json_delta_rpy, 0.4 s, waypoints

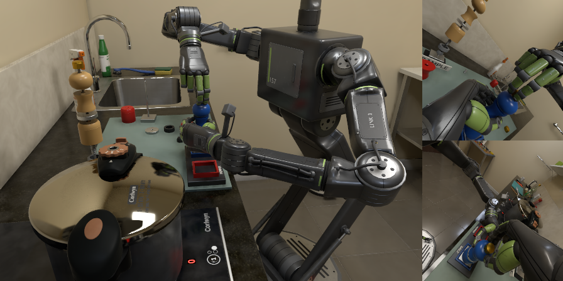R 391 7 199, 0 -3 -100, 24 97 -3, 30, tips 15 24 124, 24 69 126, 7 70 126, -10 40 66, -21 40 59. L 396 15 128, -51 -85 -8, -86 52 0, 31, tips 15 -22 124, 21 -69 125, 4 -68 125, -13 -73 122, -28 -90 109. Base. Camera 747 791 487, -40 -80 -44, -89 45 0

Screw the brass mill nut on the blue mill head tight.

{"right": {"position": {"x": 0.1, "y": 0.5, "z": -0.4}, "rotation": {"roll": 0.2, "pitch": 0.7, "yaw": 45.7}, "thumb": {"thumb_x": -0.4, "thumb_y": -0.5, "thumb_z": 0.0}, "index": {"index_x": 0.0, "index_y": 0.1, "index_z": 0.0}, "middle": {"middle_x": -0.2, "middle_y": 0.7, "middle_z": 0.3}, "ring": {"ring_x": 0.0, "ring_y": 0.0, "ring_z": 0.1}, "little": {"little_x": -0.1, "little_y": -1.0, "little_z": 0.9}}, "left": {"position": {"x": -0.6, "y": 0.4, "z": 0.1}, "rotation": {"roll": 0.0, "pitch": 0.0, "yaw": -0.1}, "grip": 0.13, "thumb": {"thumb_x": 1.9, "thumb_y": -22.5, "thumb_z": -6.0}, "index": {"index_x": 0.0, "index_y": 11.8, "index_z": -3.2}, "middle": {"middle_x": 0.0, "middle_y": 5.5, "middle_z": -2.7}, "ring": {"ring_x": 0.3, "ring_y": 3.3, "ring_z": -1.3}, "little": {"little_x": 0.0, "little_y": 1.0, "little_z": 0.0}}, "base": {"forward": 0.1, "left": 0.2, "turn_left": 0.0}}
